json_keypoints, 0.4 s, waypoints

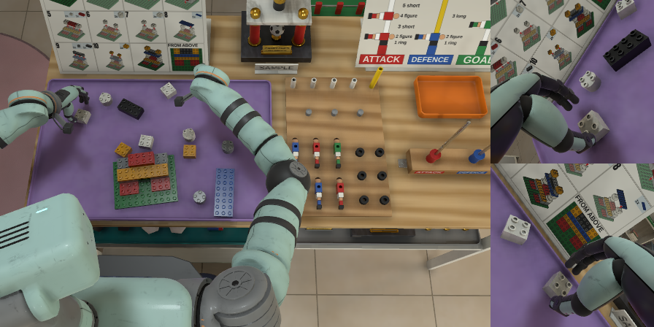R 635 -120 858, -1 1 -100, 98 20 0, 42, tips 12 12 104, 20 66 105, 5 66 105. L 567 202 856, 0 0 -100, -96 29 0, 44, tips 13 -11 104, 20 -68 105, 5 -68 105. Base. Camera 19 -237 1949, 35 0 -94, 1 -100 0
{"right": {"points": [635.3, -120.9, 977.6, 604.5, -126.2, 857.8, 664.7, -113.7, 857.5], "thumb": [12.3, 12.3, 104.0], "index": [19.9, 66.4, 105.3], "middle": [5.0, 66.5, 104.8]}, "left": {"points": [566.8, 202.5, 975.9, 536.1, 211.7, 856.0, 597.2, 193.3, 855.9], "thumb": [12.8, -11.3, 104.2], "index": [20.0, -67.7, 105.1], "middle": [5.2, -67.7, 105.1]}, "base": [0.0, 0.0, 0.000]}

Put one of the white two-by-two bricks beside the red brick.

{"right": {"points": [646.9, -128.5, 975.4, 616.3, -131.8, 855.4, 677.5, -125.0, 855.4], "thumb": [12.4, 12.1, 104.0], "index": [19.6, 66.1, 105.0], "middle": [5.0, 66.4, 104.7]}, "left": {"points": [566.9, 202.5, 975.9, 536.0, 211.7, 856.0, 597.3, 193.2, 855.9], "thumb": [13.0, -11.2, 104.2], "index": [20.0, -67.8, 105.0], "middle": [5.1, -68.0, 104.9]}, "base": [0.1, -0.1, 0.000]}
